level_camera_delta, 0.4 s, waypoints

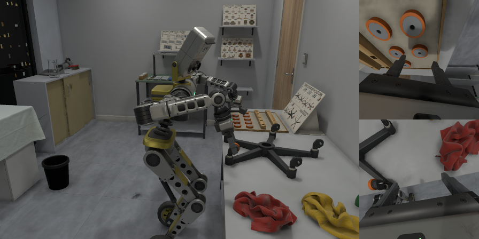R 224 451 1056, 37 93 -5, -14 0 -99, 110. L 415 564 1993, 25 87 44, -87 0 50, 68. Base. Camera 634, 0 31 95, 100 0 0

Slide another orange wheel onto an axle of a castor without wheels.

L509543516500500500500 B500500500
